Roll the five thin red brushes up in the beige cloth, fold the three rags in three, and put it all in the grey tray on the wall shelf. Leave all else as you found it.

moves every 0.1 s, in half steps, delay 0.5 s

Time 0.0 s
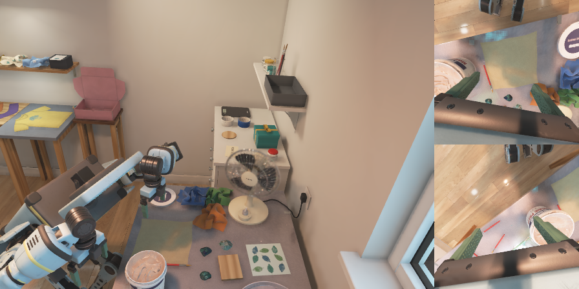C530 R409722419500600500542500591110e353705380 L447723496500600500541500591110e456700566

hold
R500496500 L500496500
R498486501e496486501 L498486501e509508490
R498474501e493470504 L498472501e512506484
R498462501e490458506 L498462501e503486488
R498454500e496458507 L498454500e493466494
R498448500e498456508 L498448500500500498500e488456497
R500454500499500498500e497458505 L500454500e489458501
R500460500e495458505 L500460500e491458504
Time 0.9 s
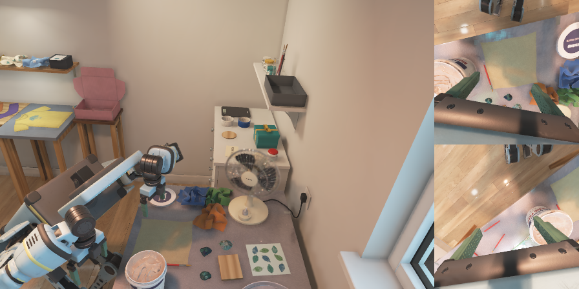C530 R408719419501600500542500591110e353701380 L447720496500600499541500591110e457701564

R502460500500500500500e495458505 L500462500e491458504
R502458500e497458505 L500460500e491460502
R500460500e497460505 L500458500e491460502
R500462500e495460505 L500460498e491460502
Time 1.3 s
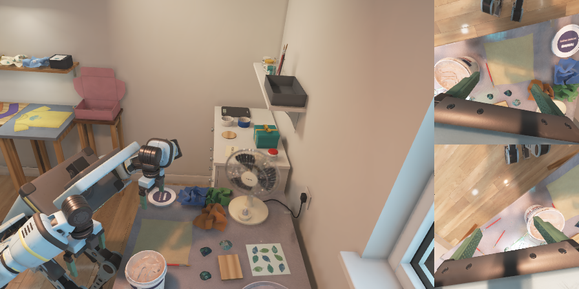C530 R408708419501600499542500591110e352692382 L447709497501600500541500591110e455692563

R500462500e497460505 L500462498e493460502
R502460500e497458505 L502460499e493460502
R502456500e497456505 L502458500e491458502
R500458498e497458505 L500460500e493458502
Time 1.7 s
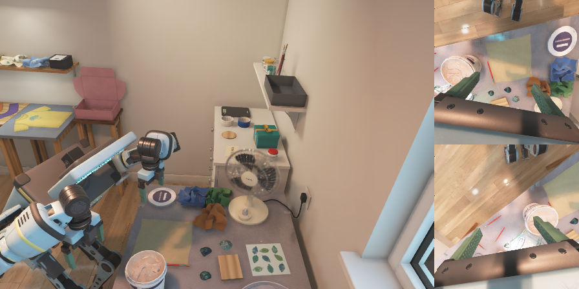C530 R408699419501600500542500591110e351683383 L447701497501600500541500591110e453683563

R500458498e497458505 L500458500e491456502
R500460498e497458505 L500458498e493458502
R502458500e497458505 L500458500e494458501
R502460500e497458505 L502460500e493460502
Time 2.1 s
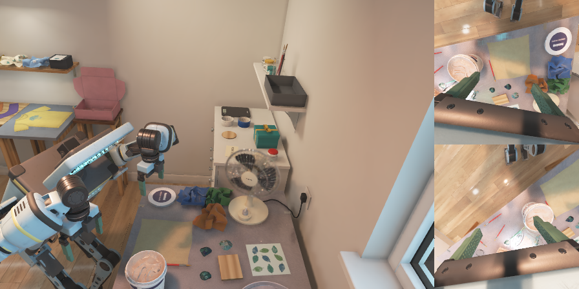C530 R408690419501600500542500591110e350674385 L447692496501600500541500591110e451674564

R502470500e497464503 L502470500500500502500e495466503
R500482498e496472499 L502482499e499474504
hold
R500500500
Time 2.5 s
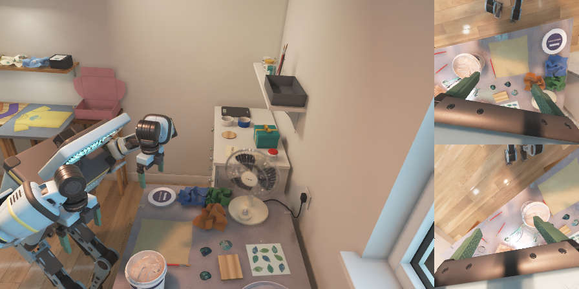C530 R408681419501600500542500591110e350664386 L447683496501600500541500591110e449665564

hold
R500496500500500500500
hold
hold
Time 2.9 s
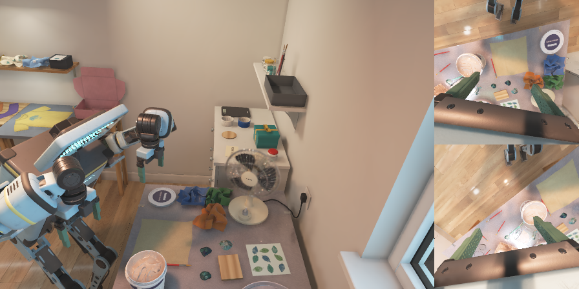C530 R409677419501600500542500591110e349659386 L447678496500600499542501591110e449659564

B500499501
B501496502
B502492504
B503489505
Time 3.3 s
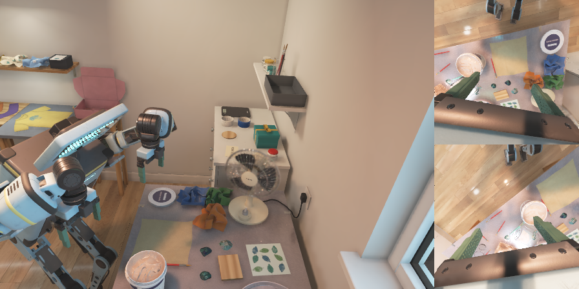C530 R409677419501600500542500591110e349659386 L447678496500600499541501591110e449659564

B503487507
B504484508
B505481510
B506478511
B506476513
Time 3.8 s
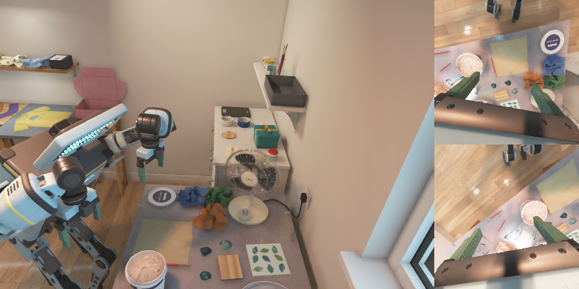C530 R409677417501600499541500591110e350659383 L447678495500600499541501591110e448659563

B507474514
B508472515
B508469515
B508467517
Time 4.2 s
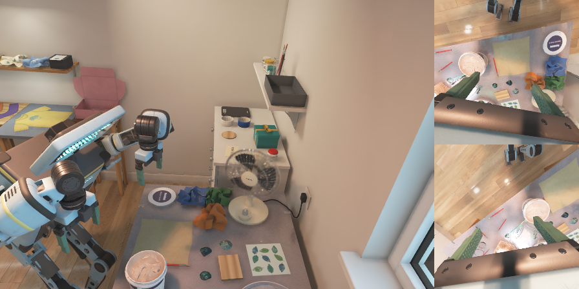C530 R410677412501600500538500592110e352659376 L446678491500600499538501592110e445659558

B509466518
B510465519
B510463519
B510462520
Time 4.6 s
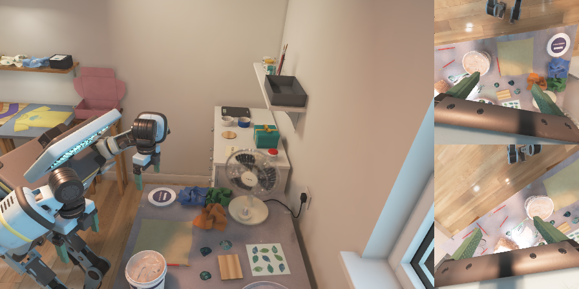C530 R413677404501600500535500594110e357659364 L446678484500600499534501594110e442659551

B510461520
B510461520
B511460520
B511460521
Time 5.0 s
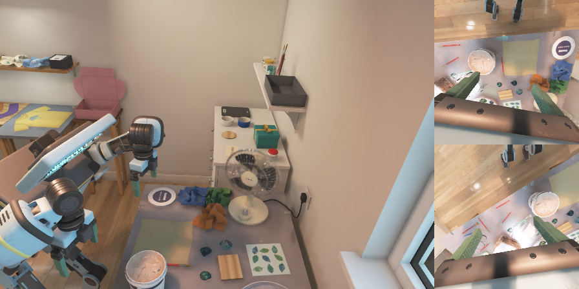C530 R417677393501600500529500596110e363659350 L445678475500600499529501596110e437659541

B511460521
B511461521
B510461520
B510462520
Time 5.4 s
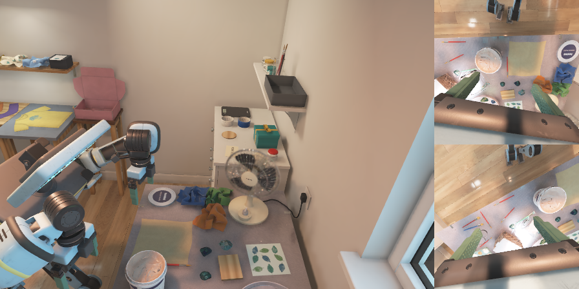C530 R421677381501600500524500597110e370659335 L445678464500600499523501597110e433659530

B510463519
B510464519
B509465518
B509467517
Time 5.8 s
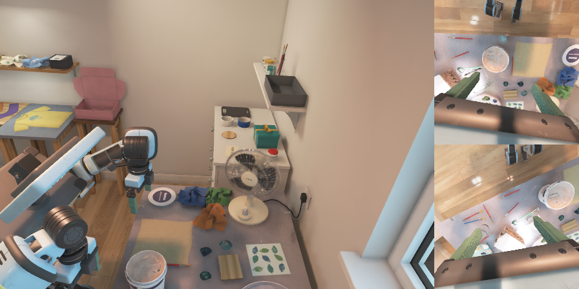C530 R427677369501600500517500598110e379659321 L445678454500600499517501598110e429659519

B508469516
B508471516
B507473514
B506475513
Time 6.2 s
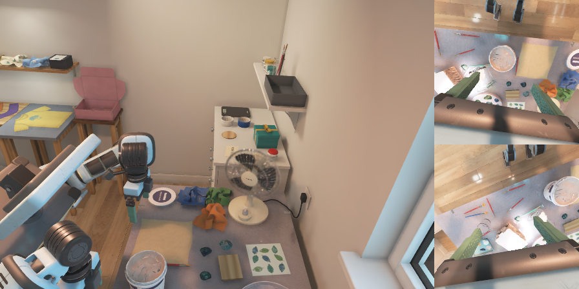C530 R433677359501600500512500599110e388659308 L446678444500600499512501599110e427659509

B506477511
B505480510
B504483509
B504486508
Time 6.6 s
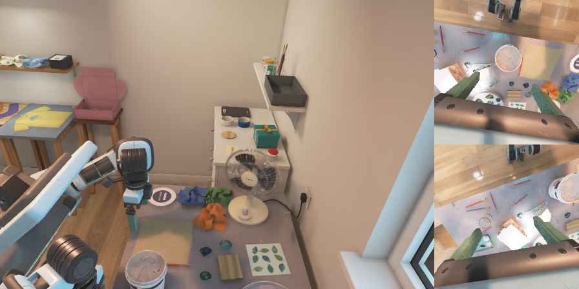C530 R439677350501600500507500600110e395659298 L448678437500600499507501600110e425659500

B503489506
B502492504
B501495503
hold
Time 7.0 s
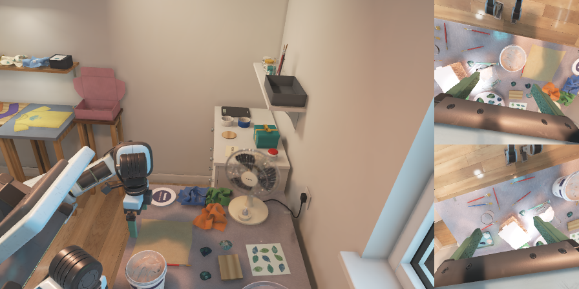C530 R443677344501600500504500600110e401659291 L449678431500600500504500600110e424659494

hold
hold
hold
hold
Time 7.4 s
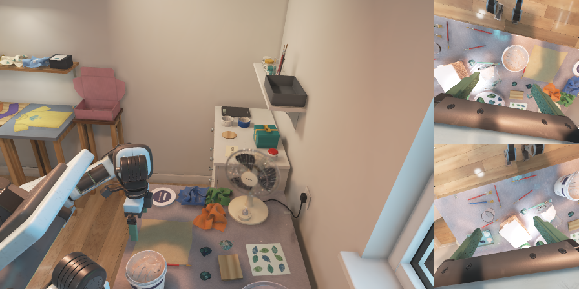C530 R445677342501600500502500600110e403659288 L449678428500600500502500600110e424659491

R516524477500514500460
R531548456500528500460
R541558444500536500460
R540556446500536500460
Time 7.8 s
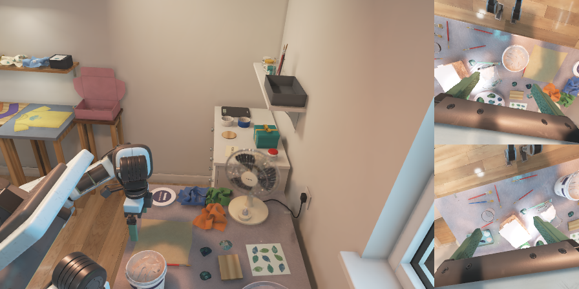C530 R445677342501600500502500600110e403659288 L449678429500600499502501600110e424659492

R540556448500534500460
R540556448500534500469
R538556446500534500500e494520484
R538556446500536500500
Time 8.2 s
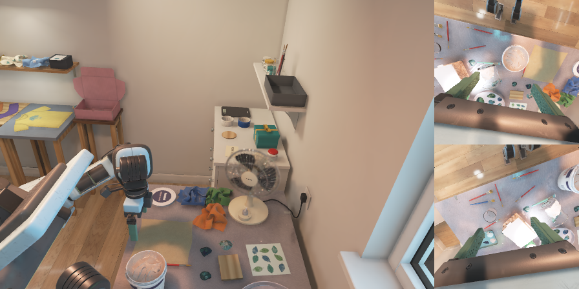C530 R449683336501600500515500599084e402664284 L449678429500600499502501600110e424659492

R538556448498536500500
R540558448498534500500
R540556448500534498500
R538556446500534498500
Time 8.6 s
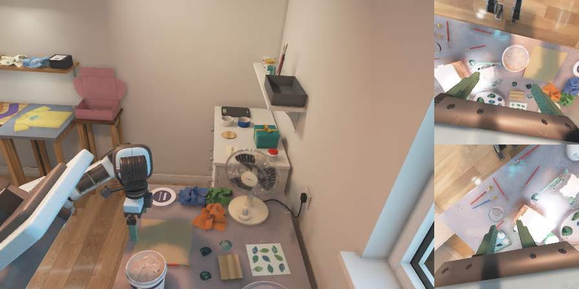C530 R458695325500600500540500592032e401670280 L449678429500600499502501600110e424659492

R538556446500534500500
R538556448498534500500
R540556448498534500500
R538556448500534500500
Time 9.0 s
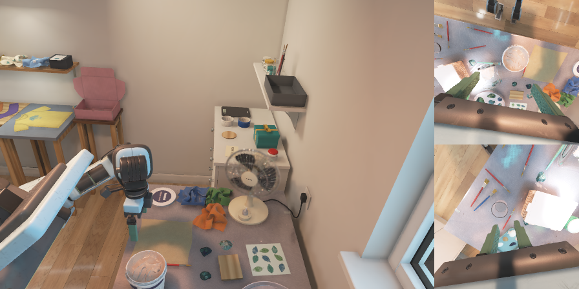C530 R466708313500600500563500578032e402675278 L449678428500600499502501600110e424659492

R538556448500534500500
R538556448499534498500
R536556453499534498500e521518514
R531558458500532500500e520514517
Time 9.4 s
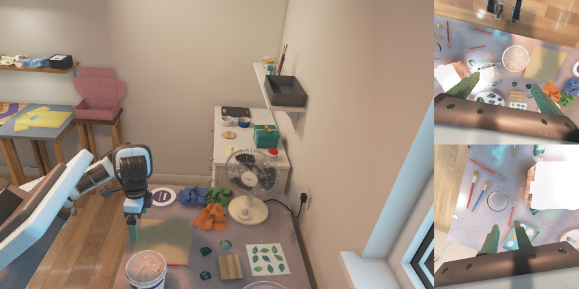C530 R475720302500600500581500559032e404680278 L449678428500600499502501600110e424659492

R522558468500520500500e517520513
R514562477498508500500
R509560488
R504562493
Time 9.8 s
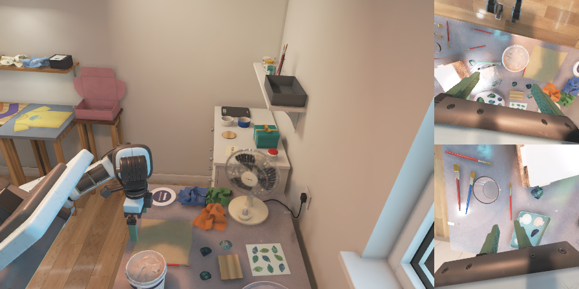C530 R483732291500600500593500537032e408685280 L449678428500600499502501600110e424659492

R504564493
R504564493
R501564494
R501558494
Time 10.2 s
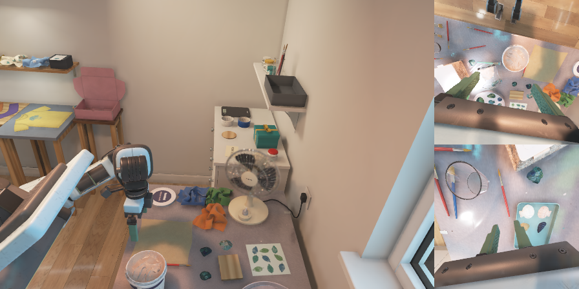C530 R488745285500600500597500524032e411690282 L449678428500600499502501600110e424659491

R501536496
hold
hold
hold
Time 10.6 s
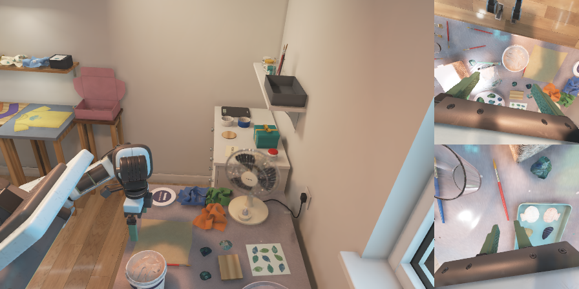C530 R489758283500600500597500525032e412696283 L449678428500600499502501600110e424659491

R497518503500500500492
R494534507
R493542511
R494538509
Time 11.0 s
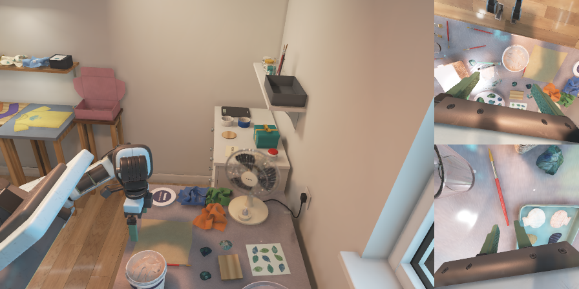C530 R489765283500600500597500525032e413699283 L449678428500600499502501600110e424659491

R497530505
R498518501
R500514502
R500514500
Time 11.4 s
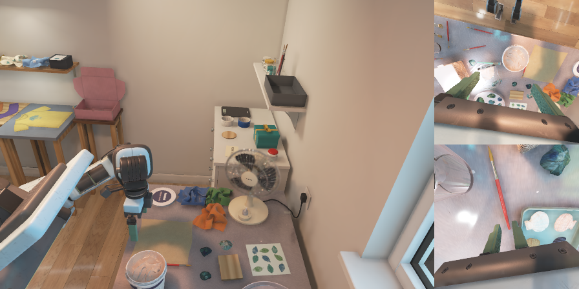C530 R488771284500600500597500525024e412701283 L449678428500600499502501600110e424659492

hold
hold
hold
R500508500
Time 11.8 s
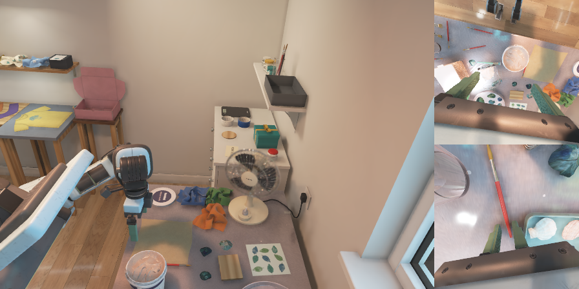C530 R487776285500600500597500525024e412703283 L449678428500600499502501600110e424659492

R500510500
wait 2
R502506499500500502496
R506500499
R504500499500500500496
hold
R500500500500500500496
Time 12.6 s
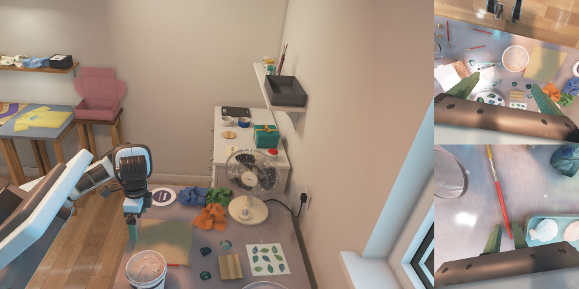C530 R487776285500600500597500525023e412704283 L449678429500600499502501600110e424659491

hold
R500500500500500500497
hold
R500500500500500500497
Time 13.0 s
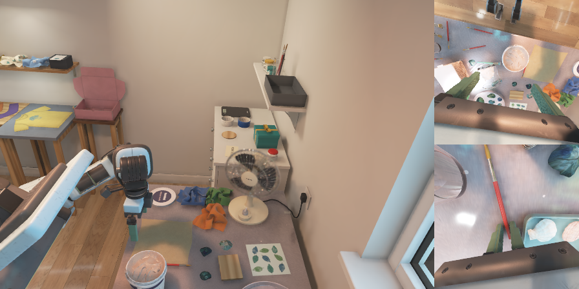C530 R488776285500600500597500525015e413704284 L449678429500600499502501600110e424659492

R500500500
hold
hold
hold
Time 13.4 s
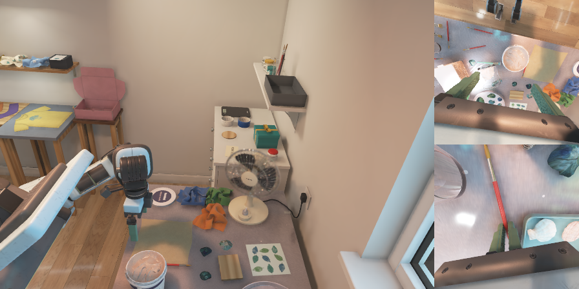C530 R488776285500600500597500525009e413704284 L449678428500600499502501600110e424659492

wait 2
R500478498
R500456498
R500444500
R498442500
R498436501500502500500e494466492
R497432505500506500500e493460494
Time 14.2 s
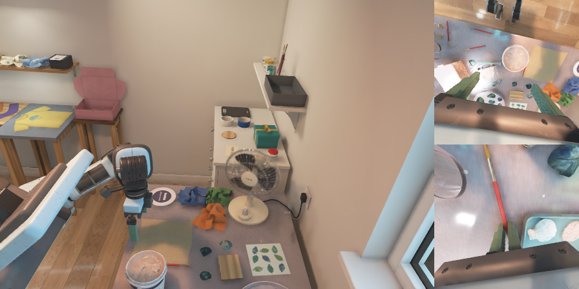C530 R488775285500600500597500525008e413703284 L449678428500600499502501600110e424659492

R494428507500506502500e495462497
R496424509500506500500e493466496
R492430515500506500500
R492436525500508500500
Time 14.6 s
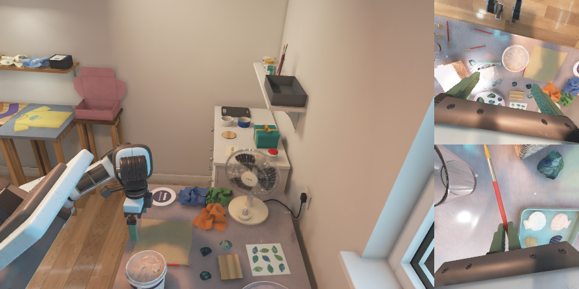C530 R488762285500600500597500524008e411697282 L449678428500600499502501600110e424659491

R486452540500508500500
R484462556500508500500
R481472569500510500500
R479478577500510500500
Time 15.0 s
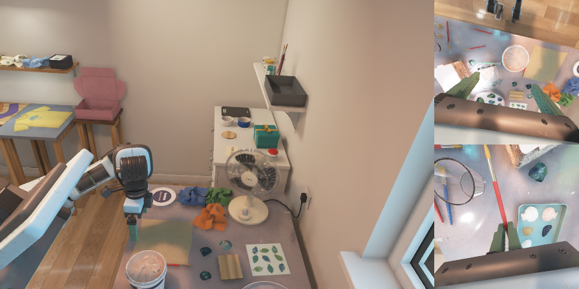C530 R487746287500600500598500520008e409689281 L449678428500600499502501600110e424659492

R478482581502508500500
R478482581502508500500
R478482581501510502500e507484512
R478482581500510502500e510478517
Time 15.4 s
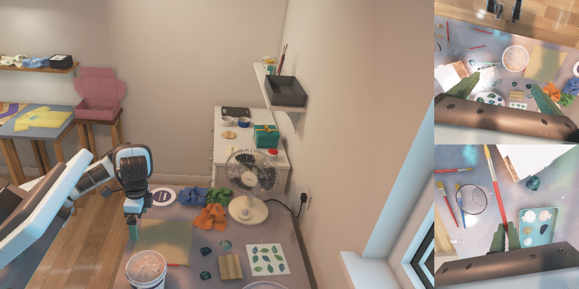C530 R483737298500600500599500513008e408686280 L449678428500600499502501600110e424659492

R476482579500510500500
R477480575502508500500
R487488546
R496496516500502500500
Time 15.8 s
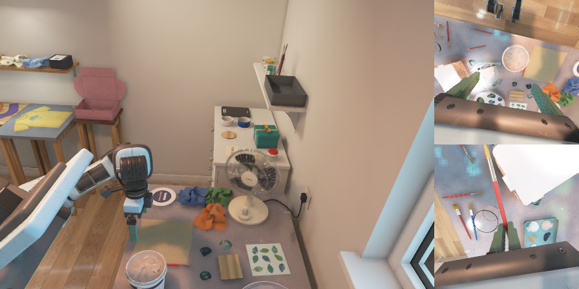C530 R478733315500600500600500507008e409683281 L449678428500600499502501600110e424659492

R500502500
hold
hold
hold
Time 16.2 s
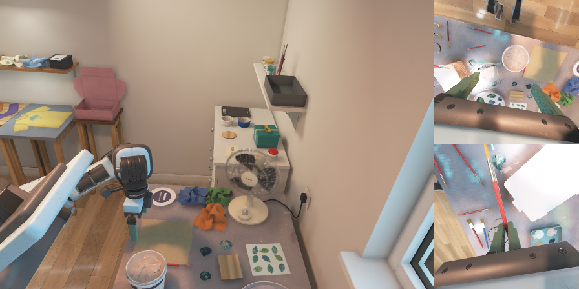C530 R474730329500600500600500501008e411680285 L449678429500600499502501600110e424659491

B500501500
B500503500
B500506500
B500510500
B500513500
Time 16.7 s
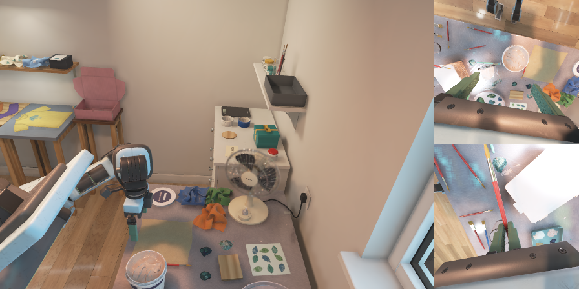C530 R474730330500600500600500500008e411680285 L449678428500600499502501600110e424659491

B500516500
B500519500
B500523499
B500525499
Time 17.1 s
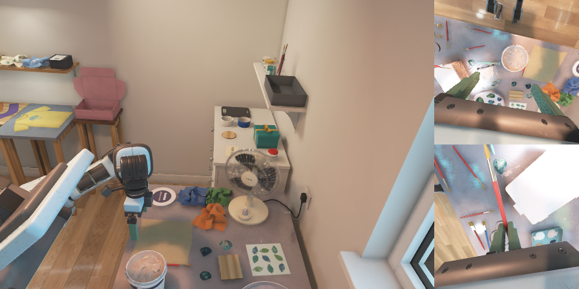C530 R474730332500600500600500500008e411680287 L449678431500600500502500600110e424659494

B500528500
B500530500
B500532500
B500533500
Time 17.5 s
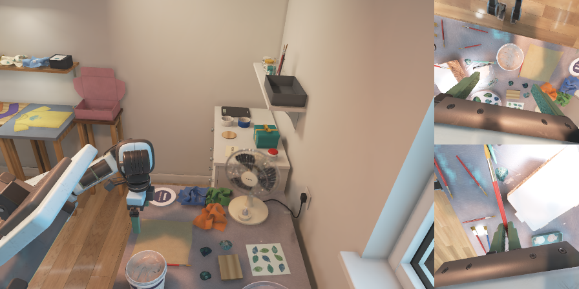C530 R474730340500600500600500500008e411680295 L449678438500600500502500600110e424659502

B500535500
B500537499
B500538499
B500539499
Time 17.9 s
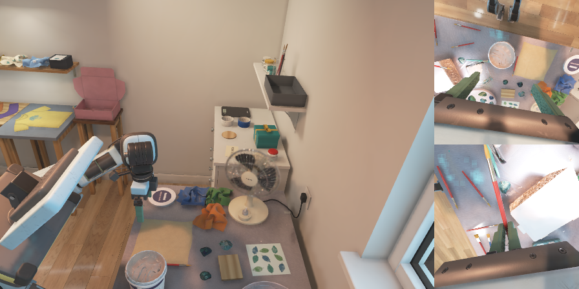C530 R474730352500600500600500500008e411680308 L450678451500600500502500600110e424659514

B500540500
B500540500
B500539500
B500539499
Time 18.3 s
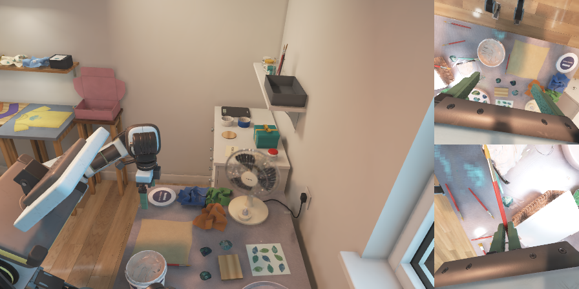C530 R474730368500600500600500500008e411680323 L450678467500600499502501600110e425659530

B500539499
B500538499
B500537500
B500536500
